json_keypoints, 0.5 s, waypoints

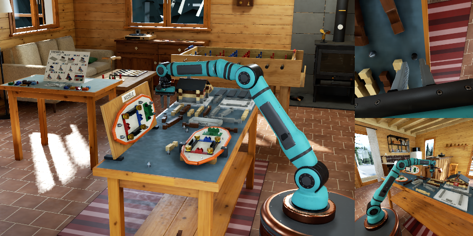R 741 -621 59, 0 0 -100, 95 -32 0, 24. Base. Camera 965 1904 735, -11 -95 -28, -99 12 0
{"arm": {"points": [741.1, -620.7, 178.5, 720.0, -613.6, 58.6, 761.7, -627.5, 58.5]}, "base": [0.0, 0.0, 0.000]}

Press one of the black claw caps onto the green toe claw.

{"arm": {"points": [741.4, -621.7, 163.7, 721.1, -614.1, 43.7, 762.6, -628.5, 43.8]}, "base": [0.1, -0.6, 0.000]}
